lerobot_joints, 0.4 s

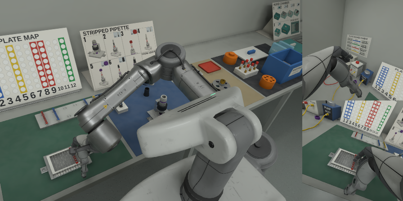R joints 98 23 -86 114 -122 76 -54, 440 134 40, -9 28 -95, 99 -2 -10, 64, tips 10 -4 133, 16 105 135, 7 47 80, -11 44 71. L joints -13 105 58 133 -117 89 -62, 475 394 390, 77 -14 -62, -40 -86 -31, 104, tips 9 10 133, 25 -112 135, 6 -113 135, -11 -113 131. Torso joints 594. Base. Camera -60 221 765, 61 -45 -65, -51 -85 11
{"right_j1.pos": 98.3, "right_j2.pos": 23.4, "right_j3.pos": -85.7, "right_j4.pos": 114.1, "right_j5.pos": -121.6, "right_j6.pos": 75.9, "right_j7.pos": -54.1, "right_grip.pos": 62, "right_thumb_x.pos": 9.6, "right_thumb_y.pos": -4.5, "right_thumb_z.pos": 133.3, "right_index_x.pos": 16.4, "right_index_y.pos": 105.4, "right_index_z.pos": 135.4, "right_middle_x.pos": 6.6, "right_middle_y.pos": 46.7, "right_middle_z.pos": 80.1, "right_ring_x.pos": -10.7, "right_ring_y.pos": 43.7, "right_ring_z.pos": 71.0, "left_j1.pos": -12.7, "left_j2.pos": 104.7, "left_j3.pos": 57.9, "left_j4.pos": 132.8, "left_j5.pos": -116.6, "left_j6.pos": 88.6, "left_j7.pos": -61.9, "left_grip.pos": 100, "left_thumb_x.pos": 8.8, "left_thumb_y.pos": 9.9, "left_thumb_z.pos": 133.1, "left_index_x.pos": 24.9, "left_index_y.pos": -112.5, "left_index_z.pos": 134.8, "left_middle_x.pos": 6.5, "left_middle_y.pos": -112.5, "left_middle_z.pos": 135.3, "left_ring_x.pos": -11.4, "left_ring_y.pos": -113.3, "left_ring_z.pos": 131.3, "t1.pos": 593.7, "forward.pos": 0.0, "left.pos": 0.0, "turn_left.pos": 0.0}

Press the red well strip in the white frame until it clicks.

{"right_j1.pos": 99.8, "right_j2.pos": 25.5, "right_j3.pos": -83.4, "right_j4.pos": 112.7, "right_j5.pos": -116.2, "right_j6.pos": 74.7, "right_j7.pos": -58.2, "right_grip.pos": 62, "right_thumb_x.pos": 9.8, "right_thumb_y.pos": -4.4, "right_thumb_z.pos": 133.3, "right_index_x.pos": 16.6, "right_index_y.pos": 106.6, "right_index_z.pos": 135.4, "right_middle_x.pos": 6.6, "right_middle_y.pos": 46.7, "right_middle_z.pos": 79.9, "right_ring_x.pos": -10.6, "right_ring_y.pos": 43.7, "right_ring_z.pos": 71.1, "left_j1.pos": -12.4, "left_j2.pos": 104.6, "left_j3.pos": 58.2, "left_j4.pos": 132.9, "left_j5.pos": -116.3, "left_j6.pos": 88.9, "left_j7.pos": -62.0, "left_grip.pos": 100, "left_thumb_x.pos": 8.8, "left_thumb_y.pos": 9.9, "left_thumb_z.pos": 133.1, "left_index_x.pos": 24.9, "left_index_y.pos": -112.5, "left_index_z.pos": 134.8, "left_middle_x.pos": 6.5, "left_middle_y.pos": -112.5, "left_middle_z.pos": 135.3, "left_ring_x.pos": -11.4, "left_ring_y.pos": -113.2, "left_ring_z.pos": 131.3, "t1.pos": 593.4, "forward.pos": 0.0, "left.pos": 0.0, "turn_left.pos": 0.0}
